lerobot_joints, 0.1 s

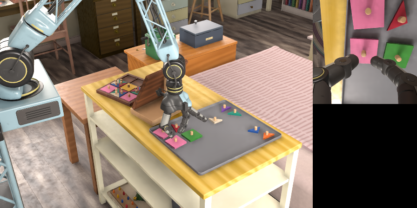R joints 11 42 -6 121 13 18 -41, 576 -155 62, 1 0 -100, 97 23 1, 21, tips 0 -23 175, 30 126 156, 0 21 177, -30 126 156. Torso joints 575. Base. Camera -34 -1352 983, 35 79 -51, 90 -43 -4
{"j1.pos": 11.0, "j2.pos": 41.8, "j3.pos": -6.4, "j4.pos": 120.8, "j5.pos": 13.0, "j6.pos": 18.0, "j7.pos": -41.4, "grip.pos": 14, "thumb_x.pos": 0.0, "thumb_y.pos": -23.5, "thumb_z.pos": 175.3, "index_x.pos": 30.3, "index_y.pos": 125.8, "index_z.pos": 156.0, "middle_x.pos": 0.0, "middle_y.pos": 20.6, "middle_z.pos": 177.5, "ring_x.pos": -30.3, "ring_y.pos": 125.9, "ring_z.pos": 155.9, "t1.pos": 575.0, "forward.pos": 0.0, "left.pos": 0.0, "turn_left.pos": 0.0}

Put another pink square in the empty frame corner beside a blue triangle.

{"j1.pos": 11.1, "j2.pos": 42.0, "j3.pos": -6.2, "j4.pos": 120.8, "j5.pos": 13.1, "j6.pos": 17.7, "j7.pos": -41.4, "grip.pos": 14, "thumb_x.pos": 0.0, "thumb_y.pos": -23.4, "thumb_z.pos": 175.4, "index_x.pos": 30.3, "index_y.pos": 127.6, "index_z.pos": 154.1, "middle_x.pos": 0.0, "middle_y.pos": 20.7, "middle_z.pos": 177.4, "ring_x.pos": -30.3, "ring_y.pos": 128.3, "ring_z.pos": 153.2, "t1.pos": 574.9, "forward.pos": 0.0, "left.pos": 0.0, "turn_left.pos": 0.0}
